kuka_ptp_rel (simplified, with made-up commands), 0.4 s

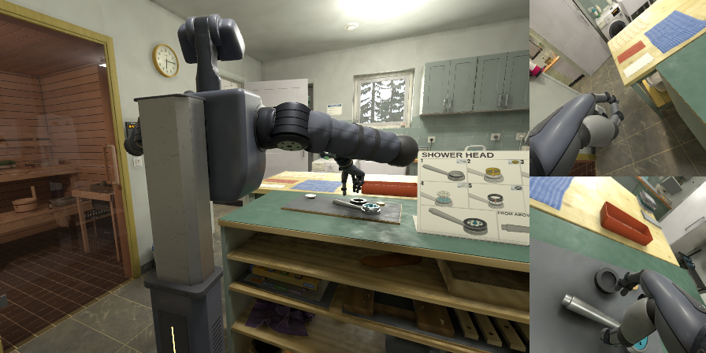R joints 64 60 -70 102 -139 80 -103, 582 -364 89, 0 0 -100, 83 -56 0, 66, tips 15 6 124, 24 88 125, 6 87 125, -10 40 66, -21 39 59. L joints 72 59 -35 111 67 -102 37, 522 318 327, 0 0 -100, -100 0 0, 0, tips 33 -78 95, 29 -110 122, 5 -40 64, -10 -38 59, -22 -37 55. Torso joints 764. Base. Camera -569 -385 345, 92 34 -16, 34 -94 -3

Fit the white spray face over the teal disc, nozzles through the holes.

R: PTP_REL {A1 3.60, A2 -15.18, A3 -1.64, A4 -10.45, A5 -2.35, A6 3.39, A7 -0.02}
R: GRIP(56.3)
R: SET_thumb({thumb_x 0.0, thumb_y 7.0, thumb_z 0.0})
R: SET_index({index_x 0.0, index_y -3.5, index_z -0.1})
R: SET_middle({middle_x -0.1, middle_y -4.0, middle_z 0.0})
R: SET_ring({ring_x 0.1, ring_y -0.1, ring_z -2.5})
R: SET_little({little_x -0.3, little_y 0.1, little_z -1.2})
L: PTP_REL {A1 -0.01, A2 -0.01, A3 -0.01, A4 -0.05, A5 -0.02, A6 0.03, A7 -0.03}
